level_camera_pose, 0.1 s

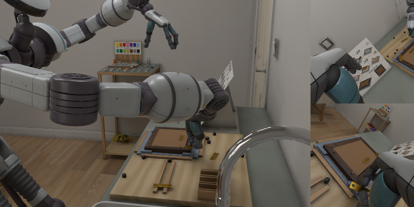R 134 505 1135, 1 100 0, -17 0 98, 2, tips 24 42 133, 27 75 135, 9 54 80. L 17 203 1655, 0 100 0, -90 0 43, 119, tips 21 14 152, 30 -130 154, 6 -130 154. Base. Camera 574, 0 29 96, 100 2 0
R534626534501600500483500598002t500500500i500500500m500500500 L504551664500600500410500543119t500500500i500500500m500500500 B500500500

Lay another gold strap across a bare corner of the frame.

R531626539500600501467499595000t501507497i501493497m500502499
